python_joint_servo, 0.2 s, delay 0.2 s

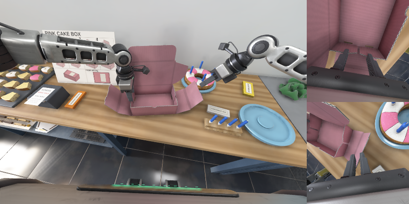R joints 69 60 -68 100 95 -70 -2, 485 -220 151, 19 45 -87, 63 -74 -24, 12. L joints 96 30 -112 93 94 -70 -26, 467 126 83, 1 0 -100, -100 -4 -1, 48. Torso joints 461. Base. Head 2 52. Camera 114 2 478, 62 2 -79, 3 -100 0
right.servo_j([1.197, 1.047, -1.184, 1.742, 1.657, -1.223, -0.033])
right.gripper.move(0.012)
left.servo_j([1.670, 0.529, -1.951, 1.624, 1.635, -1.228, -0.460])
left.gripper.move(0.048)
torso.move(0.461)
base.move(0.000, 0.000, 0.000)
head.move(0.033, 0.907)

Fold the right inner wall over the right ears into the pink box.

right.servo_j([1.054, 1.126, -1.167, 1.730, 1.670, -0.985, 0.100])
left.servo_j([1.657, 0.526, -1.959, 1.615, 1.634, -1.225, -0.466])
